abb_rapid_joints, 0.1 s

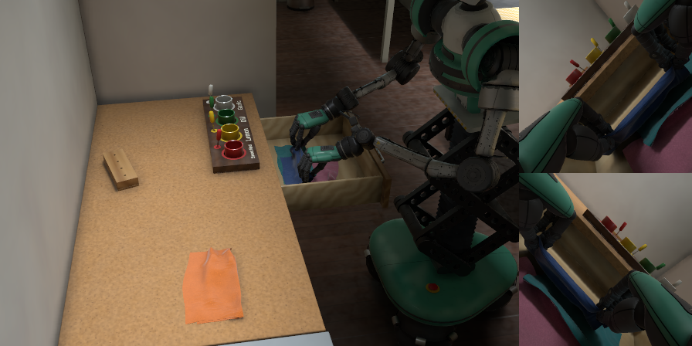R joints 14 29 -37 110 -13 -46 40, 523 -101 740, 41 0 -91, 88 25 40, 0, tips 15 40 125, 22 50 126, 3 49 126, -13 47 121, -28 49 109. L joints 20 27 -45 106 -17 -49 46, 529 66 732, 40 1 -92, -89 25 -39, 0, tips 15 -40 125, 22 -53 126, 4 -51 125, -13 -47 122, -28 -49 109. Torso joints 221. Base. Camera 853 1544 1763, -10 -82 -56, -99 13 -1
T_ROB_R: MoveAbsJ [13.6,29.4,-37.0,109.8,-13.4,-45.6,40.3], vmax, fine, tool0;
T_ROB_R: g_MoveTo 0.0;
T_ROB_R: Set_thumb [14.5,40.2,125.1];
T_ROB_R: Set_index [22.4,50.5,125.8];
T_ROB_R: Set_middle [3.4,49.1,126.1];
T_ROB_R: Set_ring [-12.8,46.9,121.4];
T_ROB_R: Set_little [-27.5,48.6,109.3];
T_ROB_L: MoveAbsJ [19.8,27.0,-44.9,105.6,-17.5,-49.0,46.4], vmax, fine, tool0;
T_ROB_L: g_MoveTo 0.0;
T_ROB_L: Set_thumb [15.1,-40.5,124.6];
T_ROB_L: Set_index [22.0,-52.5,126.3];
T_ROB_L: Set_middle [3.8,-50.7,125.3];
T_ROB_L: Set_ring [-12.9,-46.6,121.8];
T_ROB_L: Set_little [-27.8,-49.0,109.2];
Set_torso [221.3];
Set_base [0.0,0.0,0.0];

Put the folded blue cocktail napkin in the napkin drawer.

T_ROB_R: MoveAbsJ [10.5,29.5,-36.6,110.7,-16.7,-43.9,41.9], vmax, fine, tool0;
T_ROB_R: g_MoveTo 0.1;
T_ROB_R: Set_thumb [17.4,63.8,115.2];
T_ROB_R: Set_index [19.3,36.8,119.8];
T_ROB_R: Set_middle [4.5,41.6,122.1];
T_ROB_R: Set_little [-27.6,49.3,109.3];
T_ROB_L: MoveAbsJ [16.8,27.2,-44.8,106.5,-21.5,-47.7,48.4], vmax, fine, tool0;
T_ROB_L: Set_thumb [17.2,-62.5,115.4];
T_ROB_L: Set_index [19.2,-37.3,120.4];
T_ROB_L: Set_middle [4.4,-46.0,122.9];
T_ROB_L: Set_ring [-12.9,-47.0,121.8];
T_ROB_L: Set_little [-27.7,-49.8,109.1];
Set_base [0.1,0.2,0.0];
